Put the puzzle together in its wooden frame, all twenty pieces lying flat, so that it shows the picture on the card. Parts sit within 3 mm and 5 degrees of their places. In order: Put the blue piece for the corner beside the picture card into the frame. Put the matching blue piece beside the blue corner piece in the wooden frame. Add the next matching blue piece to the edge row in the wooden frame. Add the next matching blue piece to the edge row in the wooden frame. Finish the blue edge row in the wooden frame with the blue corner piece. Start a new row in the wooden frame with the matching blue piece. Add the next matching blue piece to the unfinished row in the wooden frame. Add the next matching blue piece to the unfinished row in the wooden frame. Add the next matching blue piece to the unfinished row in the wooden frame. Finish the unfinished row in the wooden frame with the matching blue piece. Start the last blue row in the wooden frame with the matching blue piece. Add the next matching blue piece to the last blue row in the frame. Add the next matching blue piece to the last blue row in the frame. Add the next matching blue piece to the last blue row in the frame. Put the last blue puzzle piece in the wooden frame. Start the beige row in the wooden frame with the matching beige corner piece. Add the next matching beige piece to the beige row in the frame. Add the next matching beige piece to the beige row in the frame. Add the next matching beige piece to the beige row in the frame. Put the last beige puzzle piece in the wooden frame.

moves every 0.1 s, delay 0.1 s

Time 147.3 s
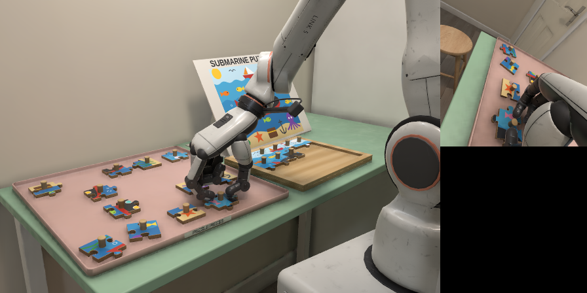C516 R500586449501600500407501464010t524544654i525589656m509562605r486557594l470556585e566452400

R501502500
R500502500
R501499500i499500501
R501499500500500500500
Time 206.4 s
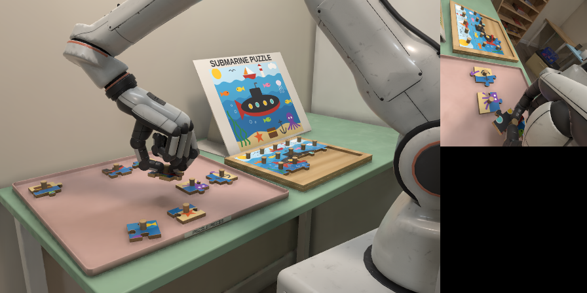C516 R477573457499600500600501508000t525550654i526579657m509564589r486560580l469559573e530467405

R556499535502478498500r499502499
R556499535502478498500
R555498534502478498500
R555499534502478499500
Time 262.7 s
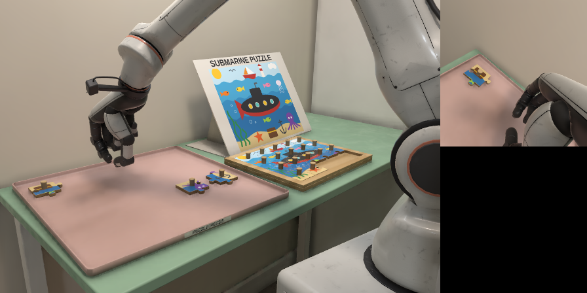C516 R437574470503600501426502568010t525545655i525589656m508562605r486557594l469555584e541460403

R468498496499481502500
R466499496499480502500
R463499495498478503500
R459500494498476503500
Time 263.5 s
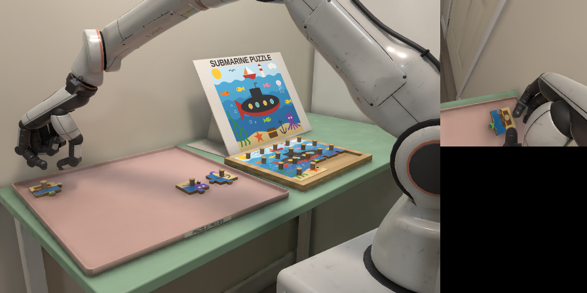C516 R404576465502600501400502507010t525545655i525589656m508562605r486557594l469555584e520478416

R493511500499497502500
R499506501
hold
R502499501
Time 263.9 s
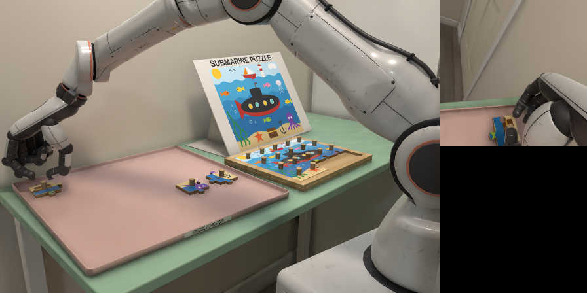C516 R399581464501600500400501498010t525545655i525589656m508562605r486557594l469555584e516484418

hold
hold
R501499500
hold
R501501501
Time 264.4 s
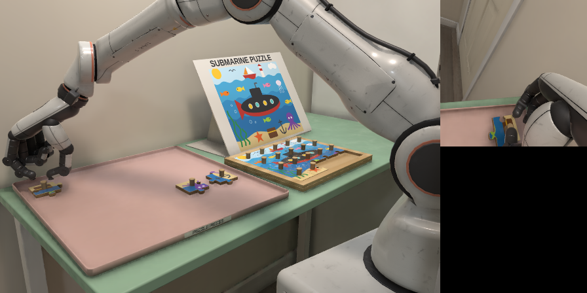C516 R399581465500600500400500498010t525545655i525589656m508562605r486557594l469555584e516484419

R502503502
R502504502
R502504502
R501504501
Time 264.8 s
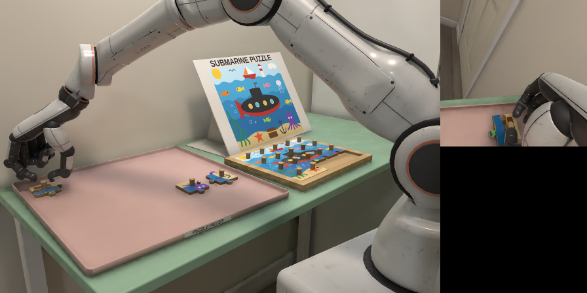C516 R400583465500600500400500498010t525545655i525589656m508562605r486557594l469555584e516484419

R501504500
R501503500
R501503500
R501503500
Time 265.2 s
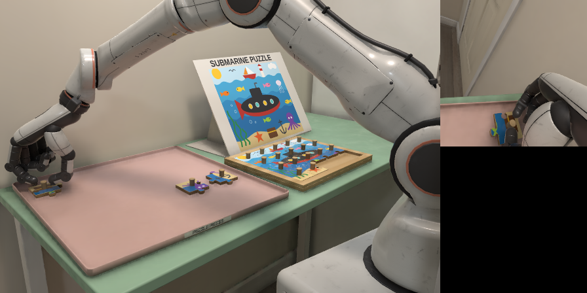C516 R400585466500600500400500498010t525545655i525589656m508562605r486557594l469555584e515485420

R501503500
R501502500
R501502500
R502502499
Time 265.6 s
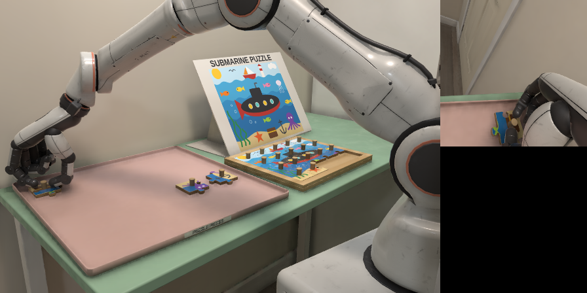C516 R399587466500600500400500498010t525545655i525589656m508562605r486557594l469555584e515486420

R502502499
R501499500i499500501
hold
hold
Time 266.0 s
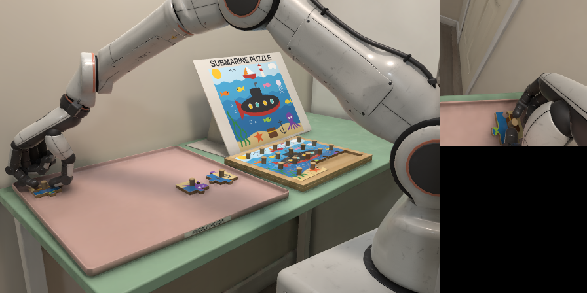C516 R399587466500600500400500498009t525545655i525589656m508562605r486557594l469555584e515486420

hold
Ri499501501
hold
R502499499
R502498499
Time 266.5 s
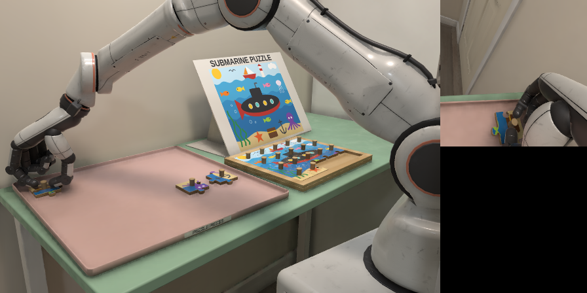C516 R399587466500600500400500498009t525545655i525589656m508562605r486557594l469555584e515486420

R502498499t500503500i500497500
Rt500505500i501495500
Ri501494500
Rt500503500i501494500
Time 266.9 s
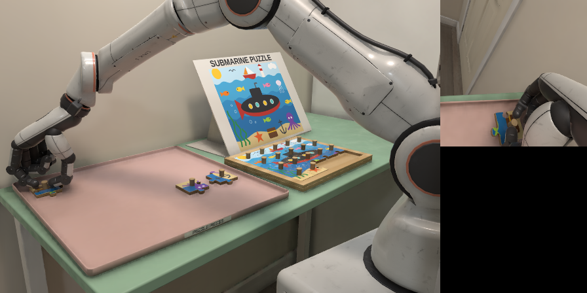C516 R400586465500600500400500498006t525547655i525587657m508562605r486557594l469555584e515486420

Rt500497500i500494500
Rt500500499i500498499
Rt500504498i500496498m500500498r500500498l501500498
Rt501507498i501495497m501500495r500500496l501501496
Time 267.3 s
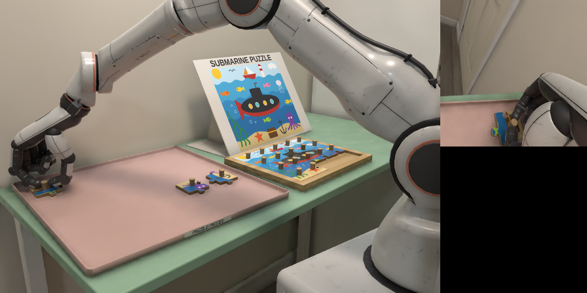C516 R400586465500600500400500498003t524547655i526581657m508562605r486557594l469555584e515486420

R502497500t500504499i500496498r500500496
R502493500t500503499m500500495r500500496l501501496
R503487500t500504499m500500496r500500496l501501497
R507479501500503500500i501496499m500500496r500501496l501501497
